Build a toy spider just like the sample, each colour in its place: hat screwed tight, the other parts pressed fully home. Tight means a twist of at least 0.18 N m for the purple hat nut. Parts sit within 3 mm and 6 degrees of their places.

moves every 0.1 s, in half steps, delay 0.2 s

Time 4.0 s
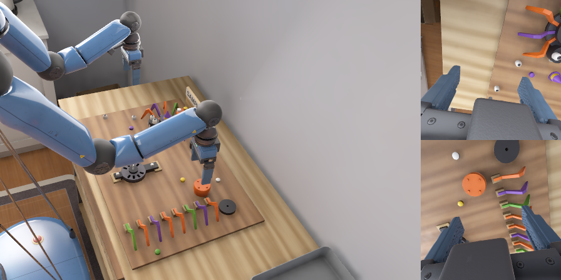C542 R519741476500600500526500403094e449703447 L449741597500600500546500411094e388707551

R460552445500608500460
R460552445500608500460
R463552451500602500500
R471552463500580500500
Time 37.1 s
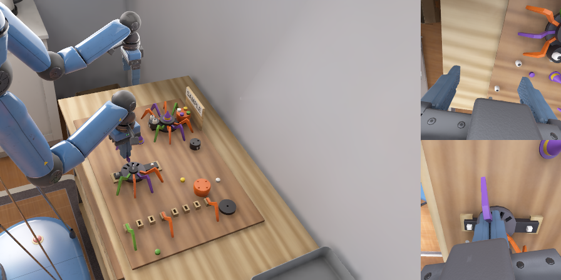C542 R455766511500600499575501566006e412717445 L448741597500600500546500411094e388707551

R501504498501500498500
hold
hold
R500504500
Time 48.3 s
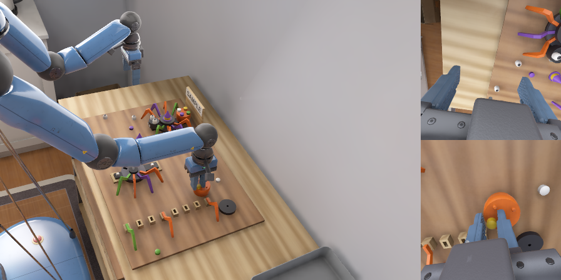C542 R520769486500600500589500545022e449702450 L449741597500600500546500411094e388707551

hold
R500500500
R500490500
R502482501
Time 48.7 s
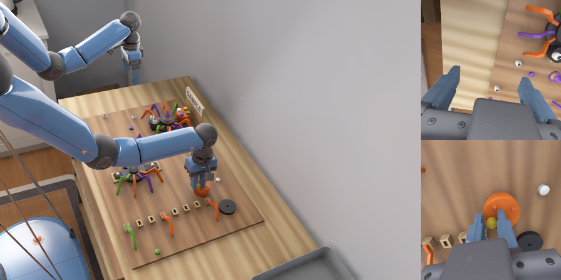C542 R520768486500600500589500545022e449702450 L449741597500600500546500411094e388707551

R506480506500498500500
R512484511500496500540
R515496513500494500540
R516506512498494499540
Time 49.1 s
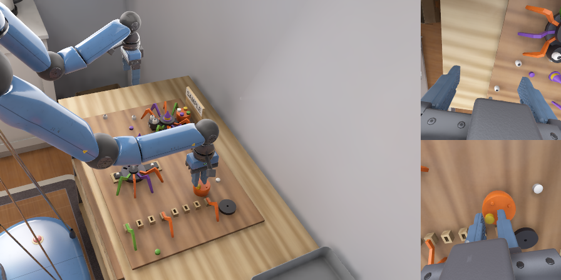C542 R521765487500600500589500546022e449702451 L448741597500600500546500411094e388707551

R509508508498496499540
R502504504500498500535
hold
hold
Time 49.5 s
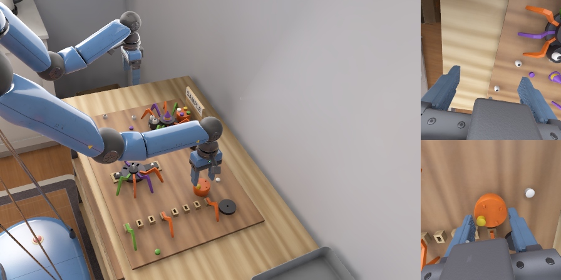C542 R524765489500600500587500550069e453698453 L449741597500600500546500411094e388707551

hold
hold
R500520500
R500536500
R500538500
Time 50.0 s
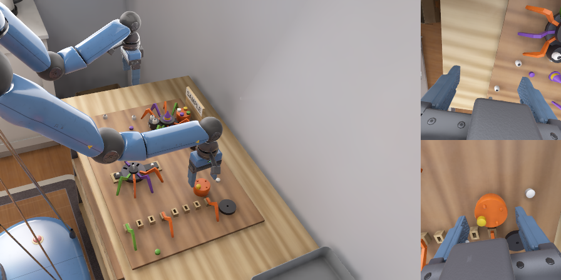C542 R524765489500600500587500550075e453699453 L448741597500600500546500411094e388707551

R500530500
R500518500
hold
hold
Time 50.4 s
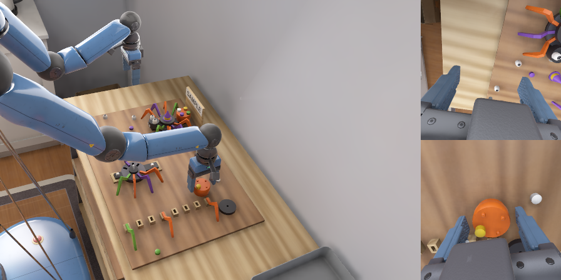C542 R524772489500600500587500550075e454697454 L449741597500600500546500411094e388707551

R500502500500500500460
R500502500500500500460
R500504500500500500460
hold
R500502500
R500500500501500498460
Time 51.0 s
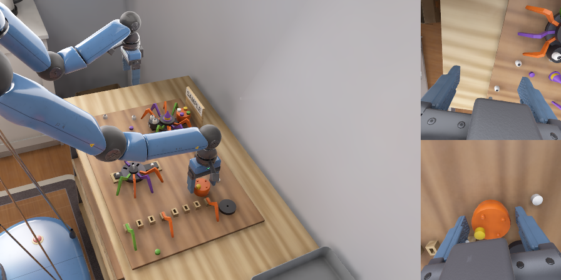C542 R524773489500600500587500550075e454697454 L449741597500600500546500411094e388707551

R500502500501500498490
R500502500500500500490
R502502501500500500490
R500502500
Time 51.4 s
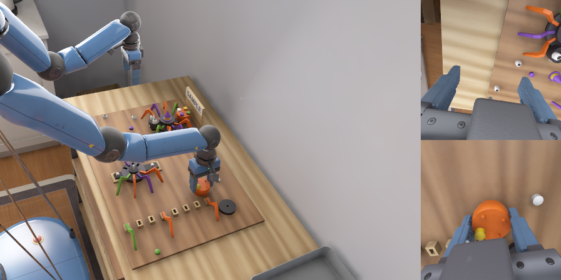C542 R524773489501600500587500550056e454698453 L449741597500600500546500411094e388707551

hold
hold
hold
hold
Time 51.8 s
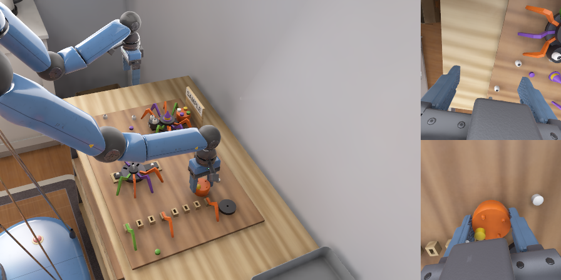C542 R524773489500600500587500550056e454698453 L449741597500600500546500411094e388707551

hold
R499496502500504500500 L502514480500500500460
R494490503500512500500 L506530457500498500460
R482482508500536500500 L512548426500498500460
R466474515500560500500 L517564402500498500460
R453470522500582500500 L519574391500496500460
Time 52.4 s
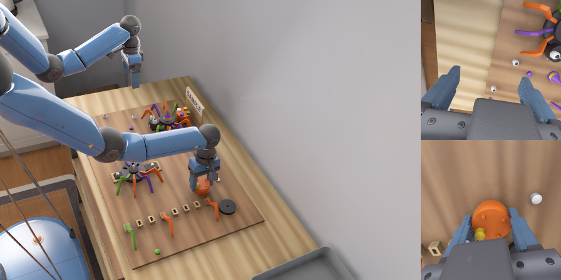C542 R523772489501600500589500546056e453698453 L449744593500600500547500412090e387709548

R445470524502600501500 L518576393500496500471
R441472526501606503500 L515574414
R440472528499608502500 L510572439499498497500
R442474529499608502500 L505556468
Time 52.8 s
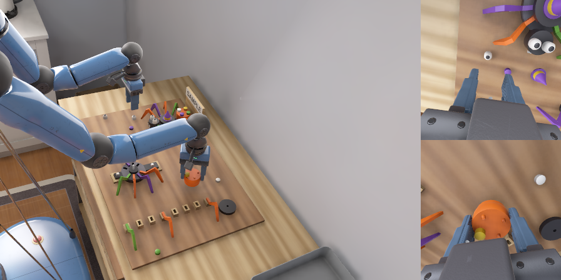C542 R512764494501600500597499476056e442706453 L454762567499600500549501413032e381714535

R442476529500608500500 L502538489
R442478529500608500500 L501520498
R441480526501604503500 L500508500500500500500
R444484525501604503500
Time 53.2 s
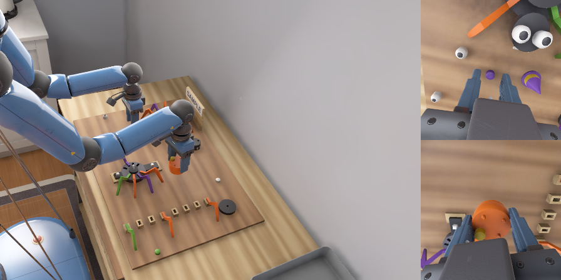C542 R500758500501600500556499417056e436709453 L455772561500600500550500413032e380715533

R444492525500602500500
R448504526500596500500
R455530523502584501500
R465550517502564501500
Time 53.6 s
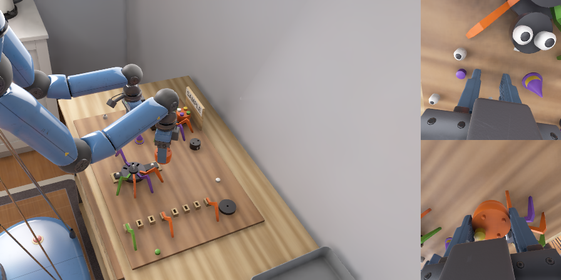C542 R486754507500600499471499404056e428712453 L455772561500600500550500413032e380715533

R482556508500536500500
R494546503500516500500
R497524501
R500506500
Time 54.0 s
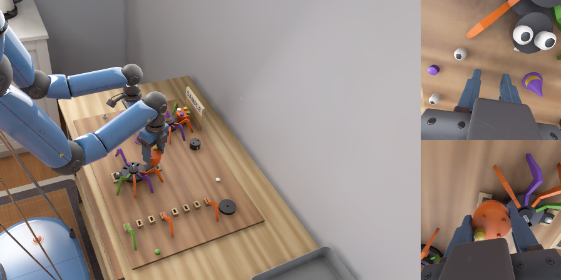C542 R480763509500600499437499423056e425713452 L455772561500600500549500413032e380715533

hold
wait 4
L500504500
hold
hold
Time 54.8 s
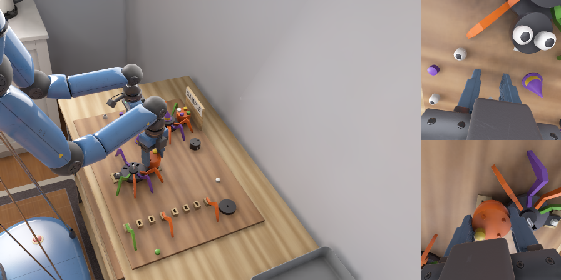C542 R480766509499600500435499424056e425713452 L455772561500600500549500413032e380715533

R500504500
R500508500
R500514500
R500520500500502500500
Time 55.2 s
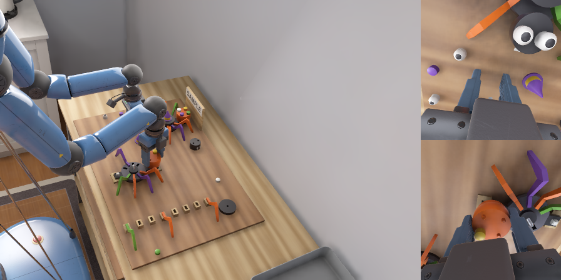C542 R480766509500600500435499424056e425713452 L455773561500600500549500413032e380715533

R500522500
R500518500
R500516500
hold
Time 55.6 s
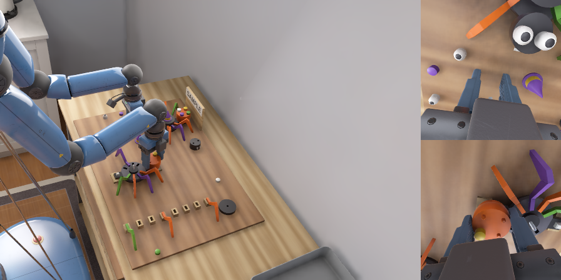C542 R480769509499600500434499425056e425713452 L455773561500600500549500413032e380715533

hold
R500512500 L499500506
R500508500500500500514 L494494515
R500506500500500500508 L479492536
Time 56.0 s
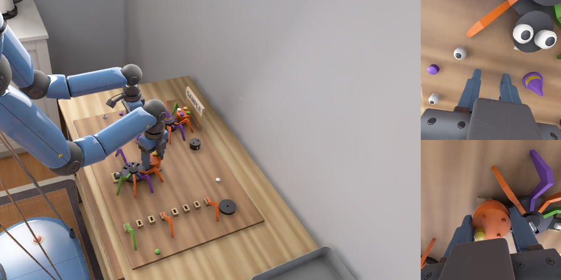C542 R480769509500600500434500425056e425713452 L454773561500600500549500413032e380715533

L464492558
L453500574
R500504500 L452508576
L464512555
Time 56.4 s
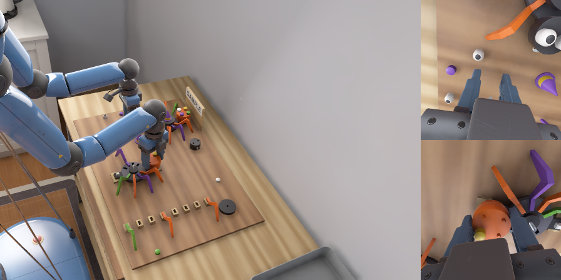C542 R480769509500600500434500425064e425713452 L449770571500600500549500413032e376715536

R498500499 L479514529
R498490499 L490510513
R500478500
R500464500
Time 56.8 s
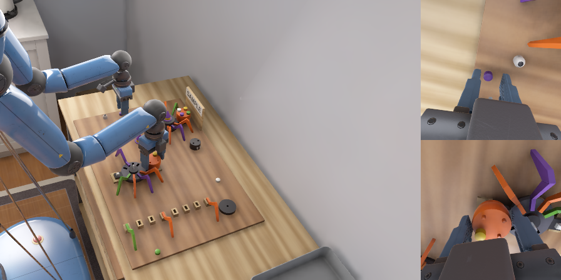C542 R480769510500600500434500425064e425713452 L442772581500600500550500413032e375715538

R499456497
R497464482500502500500
R495482460500506500500
R491496428499512502500
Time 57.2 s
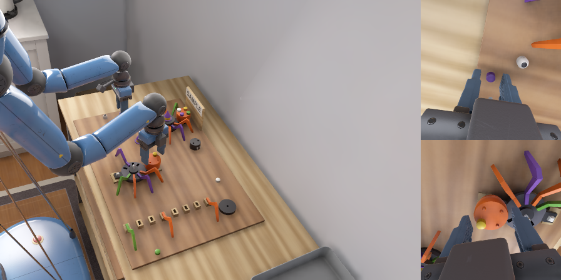C542 R480760509500600500434500425064e424713451 L441773582500600500549500413032e375715538

R486504400499516502460
R483508384500518500460
R483510377498518499460
R483510377498518499466
